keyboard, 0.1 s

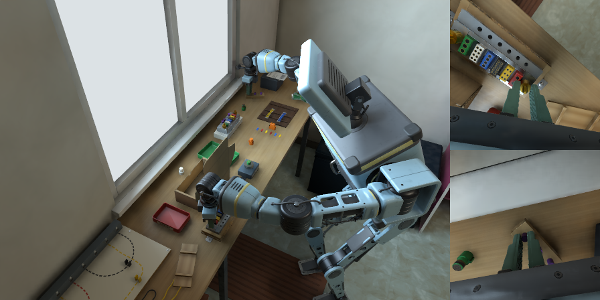R 132 1122 1756, -1 100 1, 47 0 88, 10. L -61 1100 807, 1 100 0, -7 0 -100, 17. Base. Camera 1941, -1 67 74, 100 1 0

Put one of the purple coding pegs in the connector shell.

R> x10 L> x17
